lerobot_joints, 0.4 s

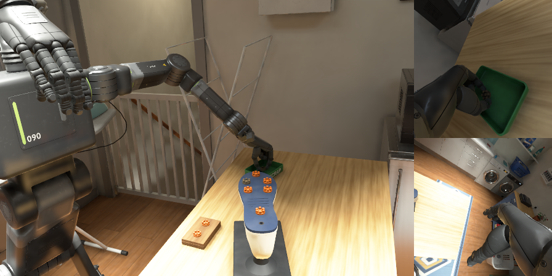R joints 116 37 -71 96 -97 103 -123, 441 -151 1359, 0 0 -100, 100 0 0, 96, tips 15 -12 123, 21 106 124, 4 106 125, -13 107 122, -28 104 102. L joints 86 91 -127 83 44 -33 85, 298 690 862, 0 0 -100, -58 -82 0, 10, tips 16 -29 124, 15 -64 126, 7 -45 63, -10 -42 56, -22 -42 51. Torso joints 381. Base. Camera 949 -421 1480, -60 72 -35, 78 62 -6
{"right_j1.pos": 115.8, "right_j2.pos": 36.8, "right_j3.pos": -71.3, "right_j4.pos": 95.7, "right_j5.pos": -97.3, "right_j6.pos": 103.1, "right_j7.pos": -123.4, "right_grip.pos": 100, "right_thumb_x.pos": 15.0, "right_thumb_y.pos": -12.1, "right_thumb_z.pos": 123.1, "right_index_x.pos": 21.1, "right_index_y.pos": 105.7, "right_index_z.pos": 124.2, "right_middle_x.pos": 4.0, "right_middle_y.pos": 106.3, "right_middle_z.pos": 125.3, "right_ring_x.pos": -12.5, "right_ring_y.pos": 106.7, "right_ring_z.pos": 121.6, "right_little_x.pos": -28.1, "right_little_y.pos": 104.4, "right_little_z.pos": 102.2, "left_j1.pos": 86.2, "left_j2.pos": 91.3, "left_j3.pos": -127.4, "left_j4.pos": 83.2, "left_j5.pos": 44.4, "left_j6.pos": -32.7, "left_j7.pos": 84.7, "left_grip.pos": 11, "left_thumb_x.pos": 15.7, "left_thumb_y.pos": -29.1, "left_thumb_z.pos": 124.1, "left_index_x.pos": 15.2, "left_index_y.pos": -63.9, "left_index_z.pos": 125.6, "left_middle_x.pos": 6.8, "left_middle_y.pos": -45.1, "left_middle_z.pos": 62.8, "left_ring_x.pos": -9.8, "left_ring_y.pos": -42.4, "left_ring_z.pos": 56.3, "left_little_x.pos": -21.9, "left_little_y.pos": -41.9, "left_little_z.pos": 51.0, "t1.pos": 381.4, "forward.pos": 0.0, "left.pos": 0.0, "turn_left.pos": 0.0}

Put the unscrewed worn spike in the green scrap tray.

{"right_j1.pos": 115.9, "right_j2.pos": 36.8, "right_j3.pos": -71.3, "right_j4.pos": 95.7, "right_j5.pos": -97.3, "right_j6.pos": 103.1, "right_j7.pos": -123.4, "right_grip.pos": 100, "right_thumb_x.pos": 14.9, "right_thumb_y.pos": -12.0, "right_thumb_z.pos": 123.1, "right_index_x.pos": 21.1, "right_index_y.pos": 105.6, "right_index_z.pos": 124.3, "right_middle_x.pos": 3.9, "right_middle_y.pos": 106.3, "right_middle_z.pos": 125.3, "right_ring_x.pos": -12.6, "right_ring_y.pos": 106.7, "right_ring_z.pos": 121.6, "right_little_x.pos": -28.2, "right_little_y.pos": 104.3, "right_little_z.pos": 102.2, "left_j1.pos": 86.0, "left_j2.pos": 91.1, "left_j3.pos": -127.6, "left_j4.pos": 83.1, "left_j5.pos": 43.9, "left_j6.pos": -32.5, "left_j7.pos": 85.5, "left_grip.pos": 19, "left_thumb_x.pos": 15.6, "left_thumb_y.pos": -23.2, "left_thumb_z.pos": 124.2, "left_index_x.pos": 15.2, "left_index_y.pos": -71.1, "left_index_z.pos": 125.6, "left_middle_x.pos": 6.8, "left_middle_y.pos": -45.1, "left_middle_z.pos": 64.8, "left_ring_x.pos": -9.8, "left_ring_y.pos": -41.4, "left_ring_z.pos": 57.3, "left_little_x.pos": -21.3, "left_little_y.pos": -41.1, "left_little_z.pos": 51.7, "t1.pos": 381.4, "forward.pos": 0.0, "left.pos": 0.0, "turn_left.pos": 0.0}
